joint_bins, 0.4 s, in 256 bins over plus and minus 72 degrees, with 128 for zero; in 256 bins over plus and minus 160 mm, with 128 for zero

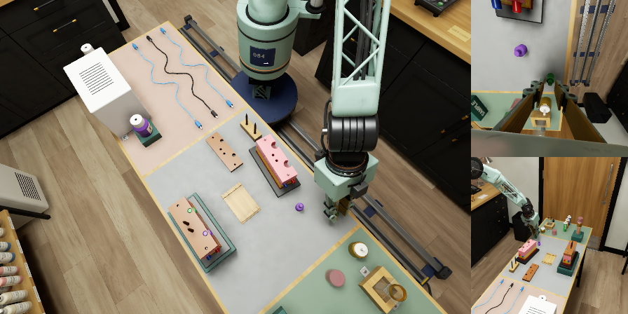R joints -19 40 98 20 23 -38, 885 334 58, 29 24 -93, -63 77 0, 30. Torso joints 46. Base. Camera 1054 95 815, -36 -12 -93, -19 98 -6

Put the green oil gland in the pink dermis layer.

128 128 128 128 128 128 0 128 128 128 128
